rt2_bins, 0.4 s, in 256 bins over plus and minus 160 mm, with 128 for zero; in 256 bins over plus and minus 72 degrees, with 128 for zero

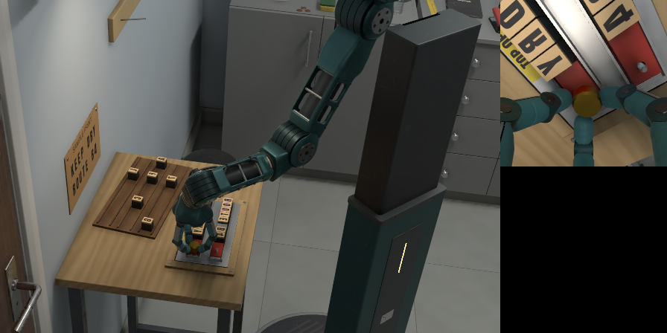R 147 414 37, 0 1 -100, -95 33 0, 23, tips 0 -21 152, 21 12 153, -12 7 151. Base. Camera -946 1174 1239, 62 -53 -58, -61 -79 7

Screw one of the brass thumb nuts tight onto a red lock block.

0 128 127 129 128 128 211 211 128 126 128 128 128 129 128 128 128 128 128 128
